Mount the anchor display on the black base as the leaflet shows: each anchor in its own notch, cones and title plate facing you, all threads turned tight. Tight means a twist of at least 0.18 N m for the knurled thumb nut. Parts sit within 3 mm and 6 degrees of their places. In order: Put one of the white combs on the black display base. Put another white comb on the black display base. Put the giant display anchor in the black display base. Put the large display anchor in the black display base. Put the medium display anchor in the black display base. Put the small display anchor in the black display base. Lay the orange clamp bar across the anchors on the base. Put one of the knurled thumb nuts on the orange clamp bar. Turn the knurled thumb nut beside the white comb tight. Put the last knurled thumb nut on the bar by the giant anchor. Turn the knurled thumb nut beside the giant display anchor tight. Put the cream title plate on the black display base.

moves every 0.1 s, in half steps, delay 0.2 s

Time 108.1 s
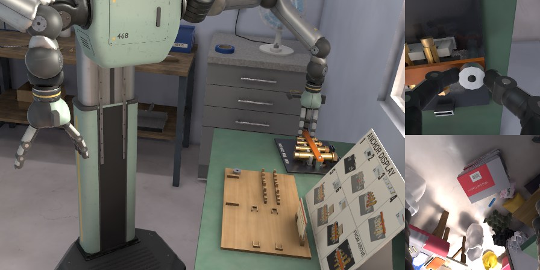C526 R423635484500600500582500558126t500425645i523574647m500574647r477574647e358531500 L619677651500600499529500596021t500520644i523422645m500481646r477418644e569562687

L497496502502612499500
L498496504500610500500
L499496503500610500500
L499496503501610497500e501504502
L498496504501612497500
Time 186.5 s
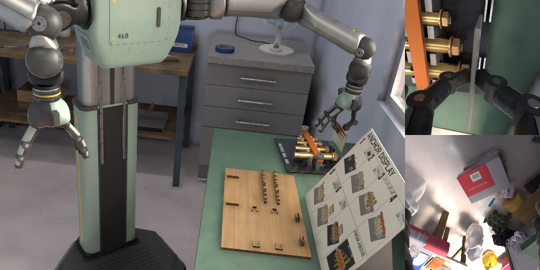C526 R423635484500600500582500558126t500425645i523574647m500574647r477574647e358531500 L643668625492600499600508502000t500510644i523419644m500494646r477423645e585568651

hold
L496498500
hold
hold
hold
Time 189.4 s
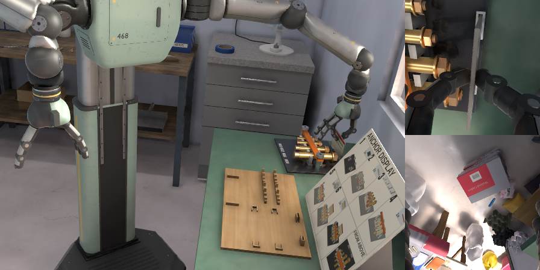C526 R423635484500600500582500558126t500425645i523574647m500574647r477574647e358531500 L645675625492600500600508503000t500510644i523419644m500494646r477423645e586571647

L497508502
L498508501
L498508501
hold
L497500499
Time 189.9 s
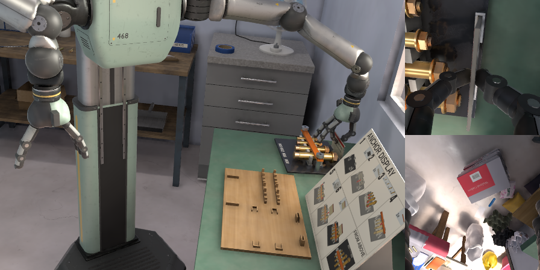C526 R423635484500600500582500558126t500425645i523574647m500574647r477574647e358531500 L645679626492600500600508503000t500510644i523419644m500494646r477423645e586572646

L498498501
hold
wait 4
L496498500500498500500t500493497m500512494
Lt500499500m500501500
Lt500501500m500499500
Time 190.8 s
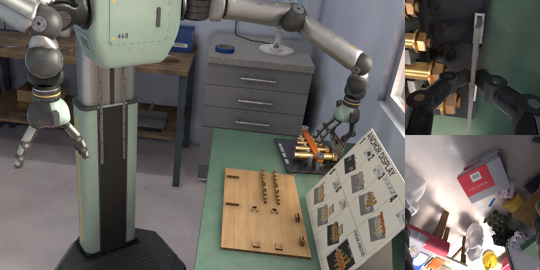C526 R423635484500600500582500558126t500425645i523574647m500574647r477574647e358531500 L645679626492600500600508503000t500510644i523419644m500494646r477423645e586573646

hold
L498498501t500501499m500500499
Lt500501500
L497494499t500505500i500497499m500495500r500497499
L497490499t500511501i500488493m500489500r500488494
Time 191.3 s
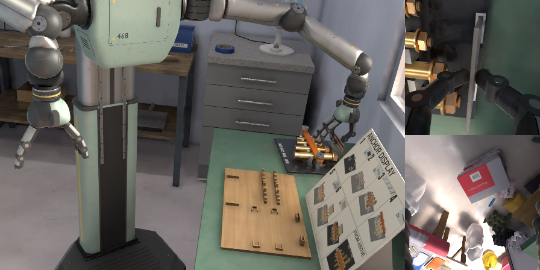C526 R423635484500600500582500558126t500425645i523574647m500574647r477574647e358531500 L645679626492600500600508503002t500512644i523419644m500492646r477423645e586573646

L498478501t500513500i500485490m500486500r500482490
L497464502t500513500m500487500
L491440505t500512500m500489500r500489492
L484424512t500512500i500494495m500489500r500491493
L463428528t500513500m500489500
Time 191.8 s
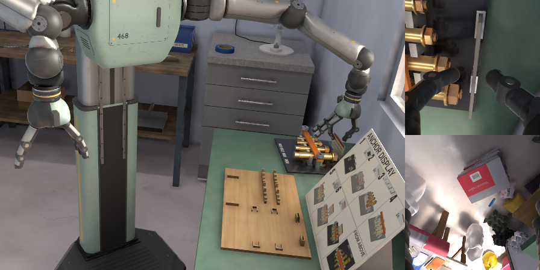C526 R423635484500600500582500558126t500425645i523574647m500574647r477574647e358531500 L644673626492600500600508503030t500525645i523407637m500477646r477406636e586571648

L440444544t500512500m500489500
L427458554t500507500
L428468551t500503500r500499499
L450482533
L477492516
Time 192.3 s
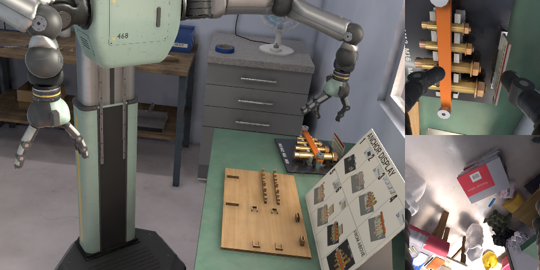C526 R423635485500600500582500558126t500425645i523574647m500574647r477574647e358531500 L631657636493600500600507504058t500539645i523406636m500463646r477398630e579565671

L490492506
L492492507500502500500e496498509
L492492509e496496509
L487492510500500500500e495498507
Re503500501 L487494510e497488506
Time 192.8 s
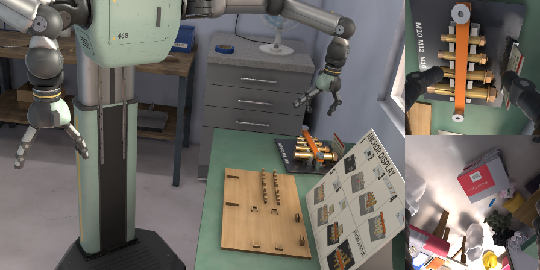C526 R424635484500600500582500558126t500425645i523574647m500574647r477574647e358531500 L626655640493600500600507503059t500539645i523406636m500462646r477398629e574567680

L488494507e496488505
L488494507e495488507
L488492507e493492508
L488492507e493496508
L487494510e493496508
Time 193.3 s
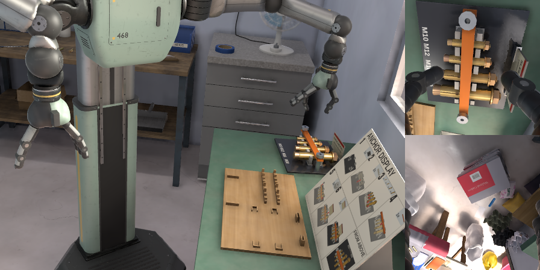C526 R423635484500600500582500558126t500425645i523574647m500574647r477574647e358530500 L623654642492600500600508503059t500539645i523406636m500462646r477398629e571564684

L489494509e494496506
L488494507e494496506
L482492513e489492513
L476490518e483484519
L480490514e487486514
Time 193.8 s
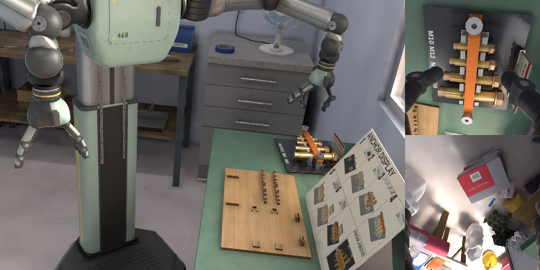C526 R423635484500600500582500558126t500425645i523574647m500574647r477574647e358530500 L620652644492600500600508503059t500539645i523406636m500462646r477398629e569563687

L490494506
hold
hold
hold
hold
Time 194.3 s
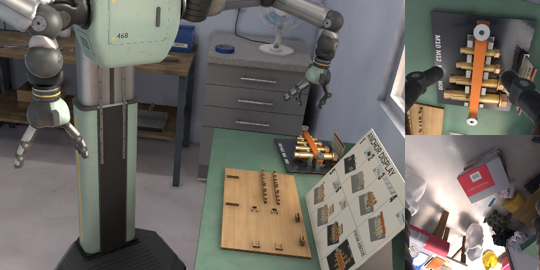C526 R423635484500600500582500558126t500425645i523574647m500574647r477574647e358530500 L617651646492600500600508503059t500539645i523406636m500462646r477398629e567561689

L497498502
L498498504
hold
hold
hold
hold
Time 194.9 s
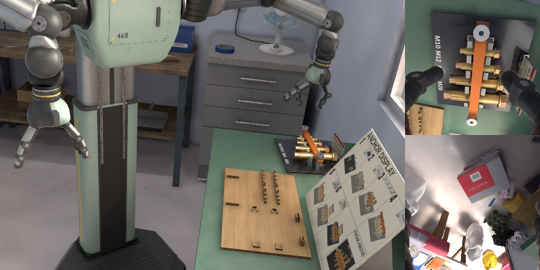C526 R423635484500600500582500558126t500425645i523574647m500574647r477574647e358530500 L617652646492600500600508503059t500539645i523406636m500462646r477398629e567561689

hold
hold
hold
hold
hold
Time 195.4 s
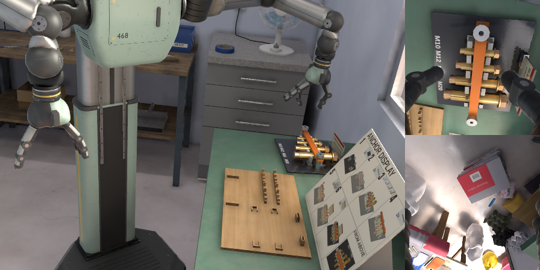C526 R423635484500600500582500558126t500425645i523574647m500574647r477574647e358530500 L617652646492600500600508503059t500539645i523406636m500462646r477398629e567561689

hold
hold
hold
hold
hold
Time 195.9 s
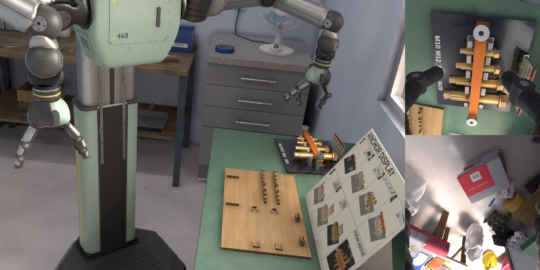C526 R423635484500600500582500558126t500425645i523574647m500574647r477574647e358530500 L617652646492600500600508503059t500539645i523406636m500462646r477398629e567561689

done
